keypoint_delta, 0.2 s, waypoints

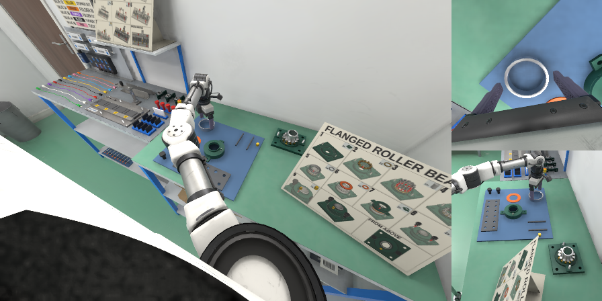R -109 542 670, 0 100 0, 55 0 -84, 105. Base. Head 26 50. Camera 1437, 0 77 64, 100 0 0

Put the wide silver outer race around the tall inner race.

R500514500500500501500501501 B500500500 E499500
